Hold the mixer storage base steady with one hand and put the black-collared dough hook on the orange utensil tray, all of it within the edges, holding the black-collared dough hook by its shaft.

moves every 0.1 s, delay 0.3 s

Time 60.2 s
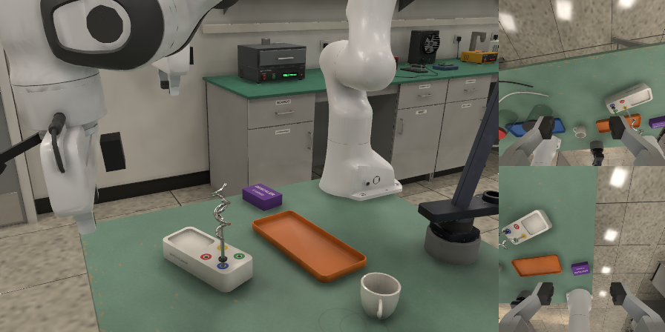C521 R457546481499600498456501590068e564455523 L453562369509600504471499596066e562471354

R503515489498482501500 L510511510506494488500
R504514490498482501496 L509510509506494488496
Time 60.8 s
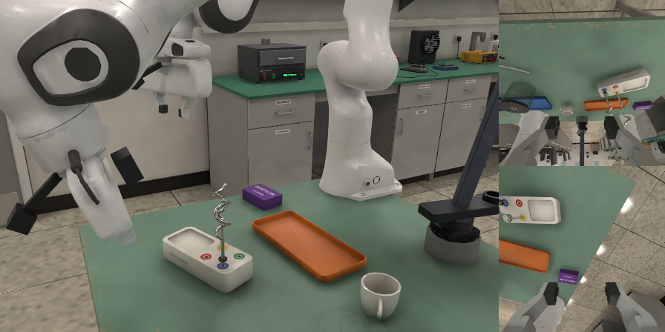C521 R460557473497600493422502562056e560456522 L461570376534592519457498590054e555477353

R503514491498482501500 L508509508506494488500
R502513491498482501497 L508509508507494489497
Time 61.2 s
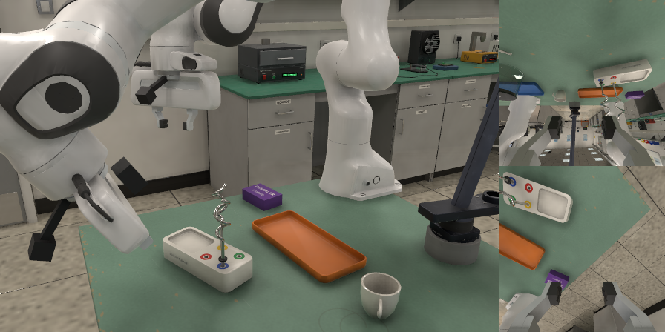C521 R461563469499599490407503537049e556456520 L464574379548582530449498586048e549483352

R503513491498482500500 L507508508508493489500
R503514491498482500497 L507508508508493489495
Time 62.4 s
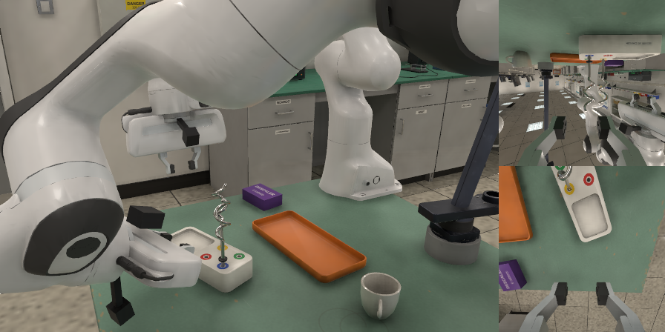C521 R466582456511598483412502453034e542460511 L475586392560536571424499565037e539497343

R507521488497487499500 L507509509506493496500
R507519491498491499500 L505507506504495497500
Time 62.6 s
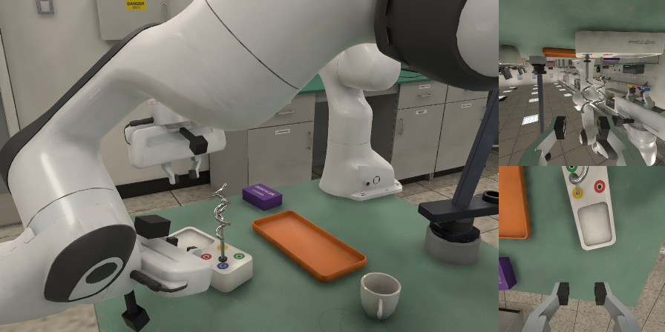C521 R467587454515597483420502441030e539462509 L477589394558528577420500560037e539499342

R505512494498494500500 L503504505
R502504497499498500500 L501502502501499499500
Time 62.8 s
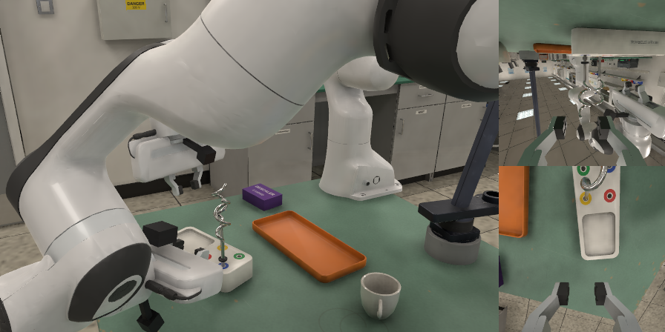C521 R469592451517597483428501431030e535464507 L479591397554521581417500555034e538501340

L500500500
R500500500
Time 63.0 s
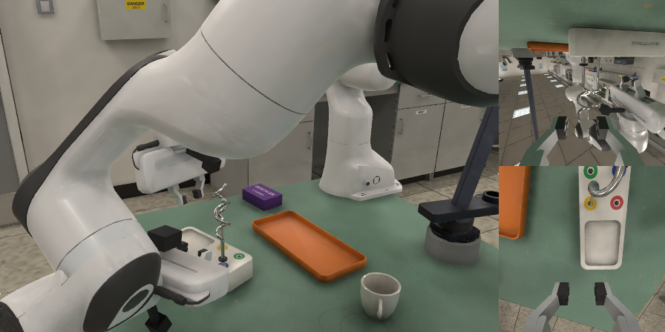C521 R471596449519597483433500426030e532466505 L480592398552518584415500553034e538501340

hold
hold
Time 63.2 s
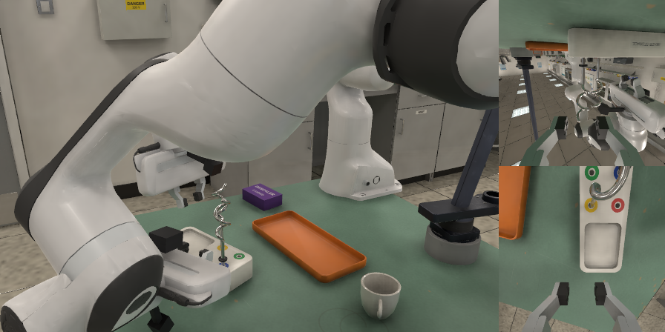C521 R471596449519597483433500426030e531466505 L480592399551517584415500552034e538501340

R501501499 L500500501
R506509495 L502504505
R511518491500500500497 L506509511500500500497
R510526492 L510514518
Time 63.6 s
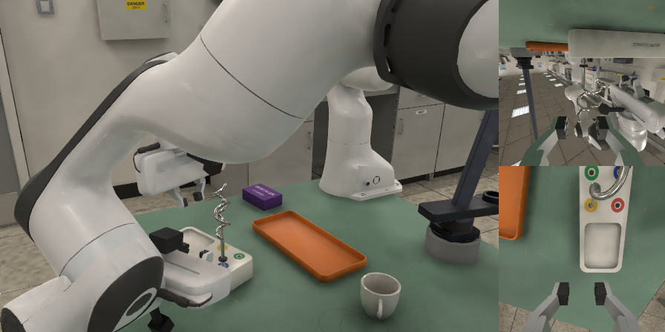C521 R471596449519597483433500426030e531466505 L480593398552517584415500552034e538502340

R506529494500500500497 L512514522
R504525497 L514511523499501500497
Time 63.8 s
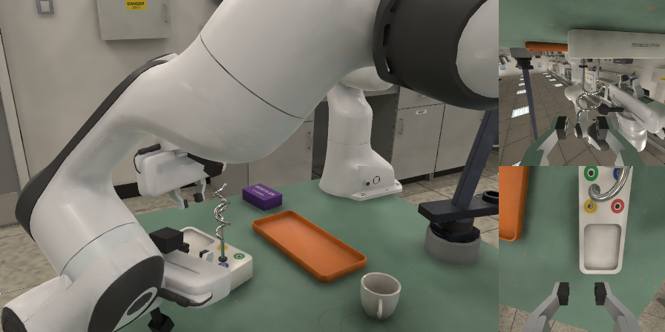C521 R472598448519597482433500426030e531467504 L480593399551517584415500552034e538502340

R502516499 L513507521499500501495
R499507500 L511504518500500501500
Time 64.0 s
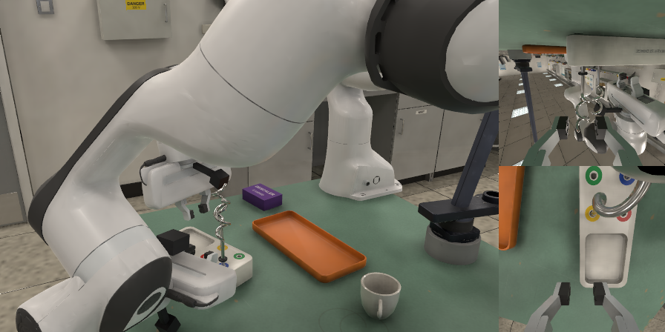C521 R474603446519597483433500426027e528469502 L482596403552517584415500552031e537503341

R500502500500501501476 L508502512
L506500509
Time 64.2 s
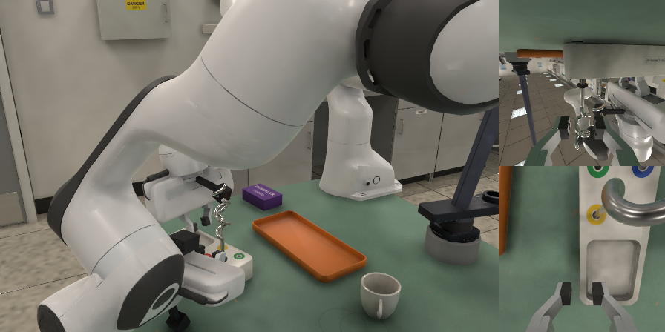C521 R475609445520596483433501426024e524472499 L485599408552517584415500553028e537503343

R500500500500500500500 L505500508
R500501500 L503500505
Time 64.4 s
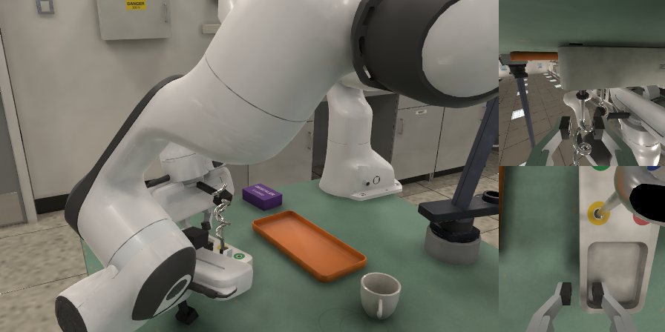C521 R475611445520596483433500426024e523473499 L488600413552517584415500553026e537502345

R500502500
hold
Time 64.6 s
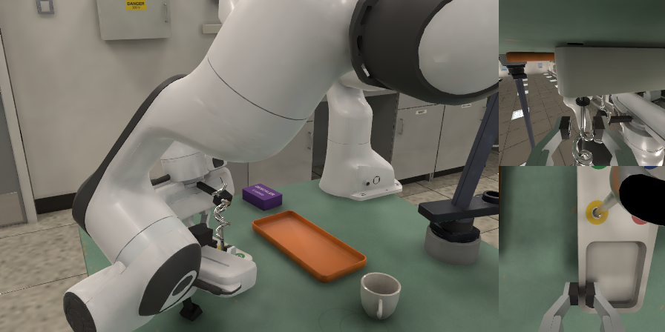C521 R475611445519597482432500426008e523473499 L489600415552517584415500553026e537501346

L500500500500500500475
hold
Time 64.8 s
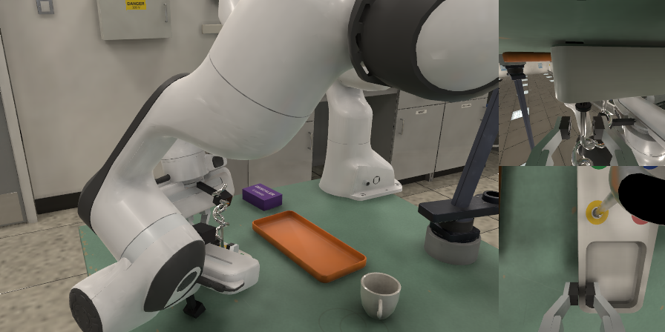C521 R475611445519597482433500426008e523473499 L490600416552517584415500553026e537501346

hold
hold
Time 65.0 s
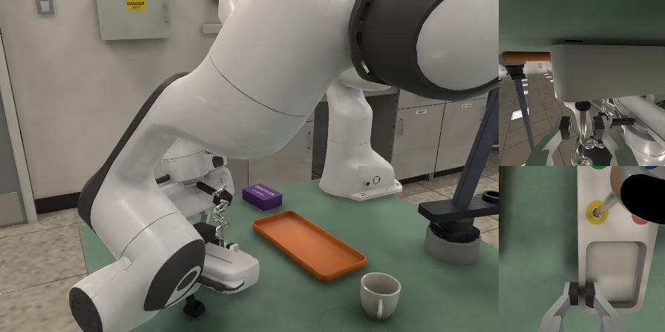C521 R475611445519597483433500426008e523473499 L490600416552518584415500553026e537501346

hold
hold
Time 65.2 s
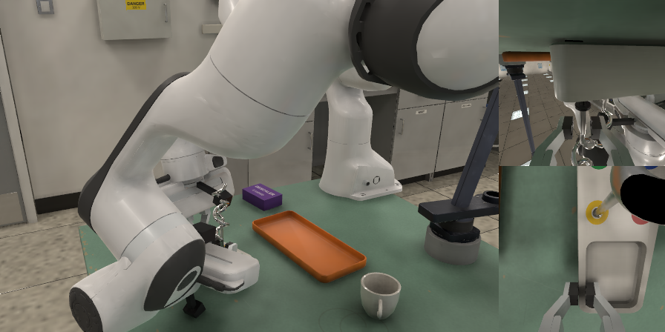C521 R475611445519597483433500426008e523473499 L490600416552518584415500553013e537501346

hold
hold
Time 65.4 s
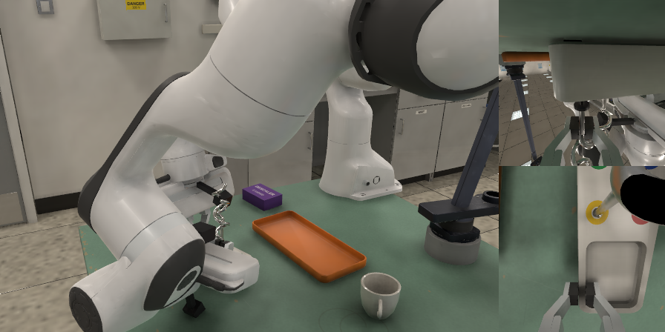C521 R475611445519597483433500426008e523473499 L490600416552518584415499553006e537501346

L500490500
L500480500
L501474499
L503474497499502500500
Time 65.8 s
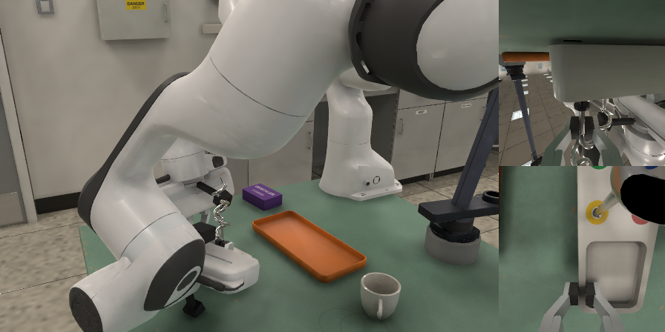C521 R475611445519597483433500426008e523473499 L490600416552517584415499553006e537501346

L509477490498506501500
L516482483496510504500
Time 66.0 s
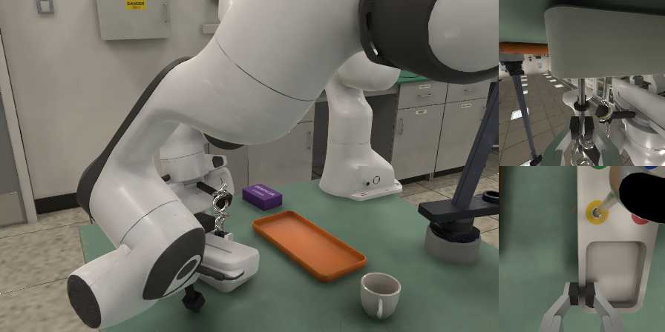C521 R475611445519597483433500426008e523473499 L490594416552518584415500553005e539498346

L518488481494513507500
L518491483493515508500
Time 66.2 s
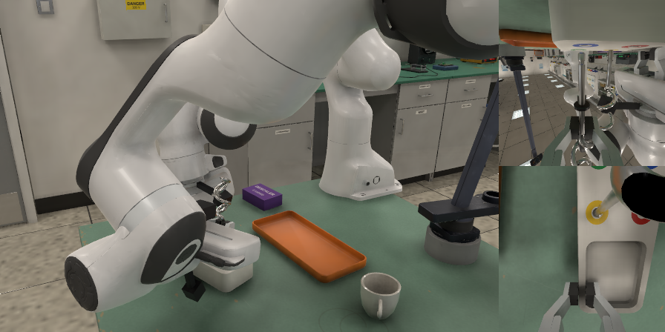C521 R475611445519597483433500426008e523473499 L491589415554519582416500555005e541494346

L516494485492515510500
L514496487492514511500
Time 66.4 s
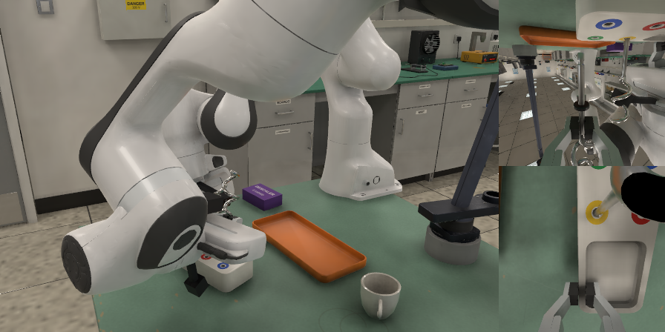C521 R475611445519597483433500426008e523473499 L495585411559524577421498561005e544489346

L513497490493513512500
L512498491493513512500
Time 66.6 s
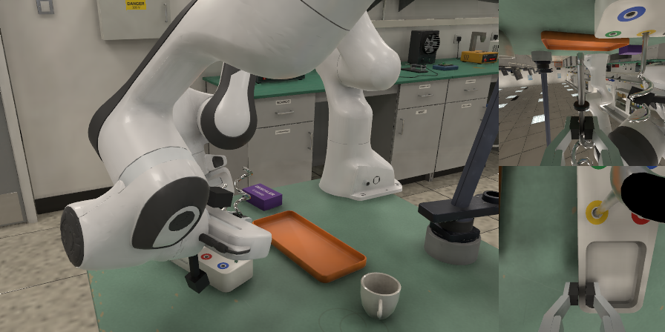C521 R475611445519597483433500426008e523473499 L499584407566532568429497570005e547485347

L511498493494513513500
L510499495494513513500
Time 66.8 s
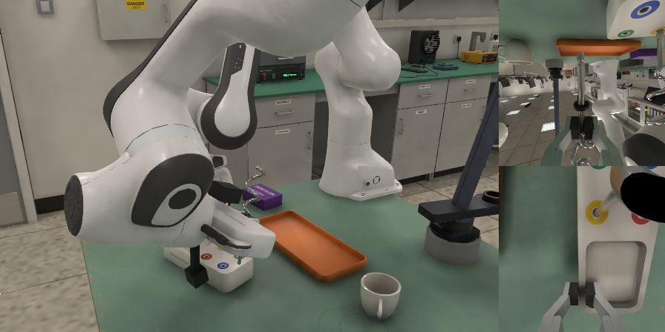C521 R475611445519597483433500426008e523473499 L502583405569542559436495577005e551482349

L509500496495513514500
L509500497496513514500
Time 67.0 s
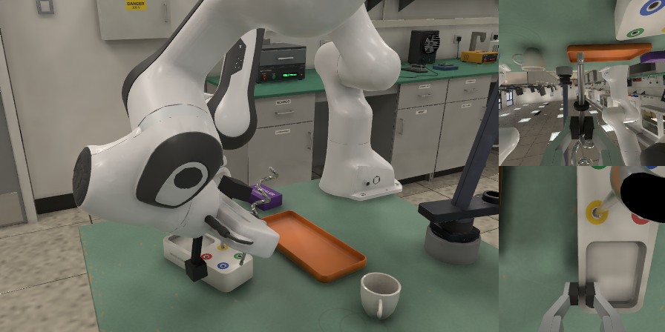C521 R475611445519597483433500426008e523473499 L505582403570551550445494583005e554478351

L508500498496512514500
L508501500497512514500
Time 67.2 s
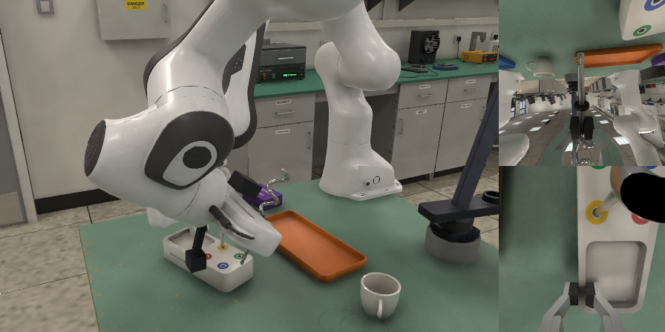C521 R475611445519597483433500426008e523473499 L507582401569560541454492588005e558475353

L508502502497513514500
L507503503498512514500
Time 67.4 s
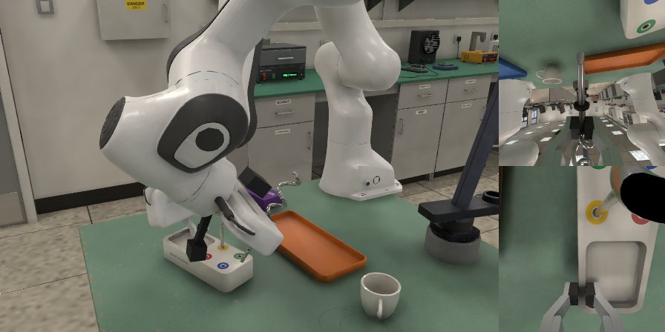C521 R475611445519597483433500426008e523473499 L509582401565568533464490593005e562471354

L507503505499512514500
L506503505499513514500
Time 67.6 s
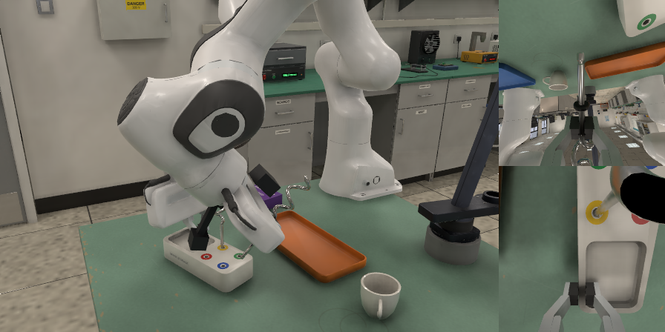C521 R475611445519597483433500426008e523473499 L511583401561575526474488596005e566468356

L506504507499513514500
L507505508500513513500
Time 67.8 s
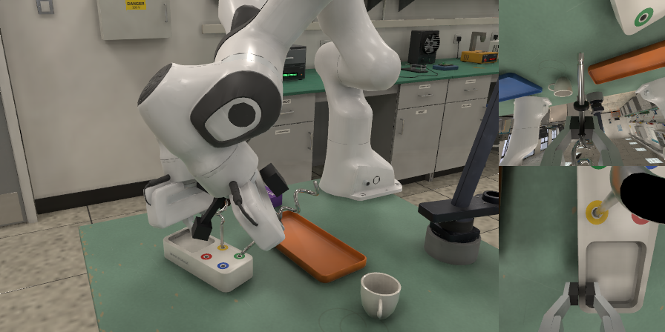C521 R475611445519597483433500426008e523473499 L512583402554582519485487598005e570466357

L507506510501513513500
L506506511501513513500
